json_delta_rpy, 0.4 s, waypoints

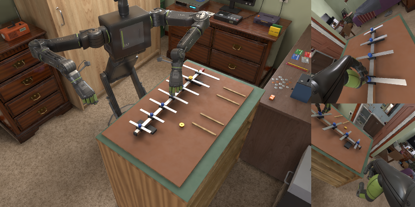R 350 -420 1013, 0 0 -100, 97 26 0, 15, tips 18 26 107, 17 68 107, 6 43 74, -10 40 66, -21 39 60. L 495 18 961, 0 0 -100, -74 67 0, 3, tips 15 -37 125, 24 -55 126, 6 -55 125, -10 -40 66, -21 -39 59. Base. Camera 1346 -650 1926, -60 39 -70, 56 83 -3

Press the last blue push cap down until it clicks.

{"right": {"position": {"x": 0.3, "y": -0.1, "z": -0.2}, "thumb": {"thumb_x": -0.1, "thumb_y": -0.3, "thumb_z": 0.6}, "index": {"index_x": 0.0, "index_y": 0.0, "index_z": -0.1}, "middle": {"middle_x": 0.0, "middle_y": 0.1, "middle_z": -0.3}, "ring": {"ring_x": -0.1, "ring_y": -0.3, "ring_z": -0.7}, "little": {"little_x": 0.5, "little_y": 0.5, "little_z": 0.1}}, "left": {"position": {"x": -2.7, "y": 2.9, "z": -1.8}, "rotation": {"roll": 0.2, "pitch": 0.1, "yaw": 0.1}, "grip": 0.06, "thumb": {"thumb_x": -0.1, "thumb_y": 2.4, "thumb_z": 1.1}, "index": {"index_x": 0.7, "index_y": -0.5, "index_z": -0.6}, "middle": {"middle_x": 0.0, "middle_y": -0.3, "middle_z": 0.0}, "ring": {"ring_x": -0.1, "ring_y": -0.7, "ring_z": 0.1}, "little": {"little_x": 0.5, "little_y": -0.1, "little_z": 0.1}}, "base": {"forward": 0.1, "left": -0.2, "turn_left": 0.0}}
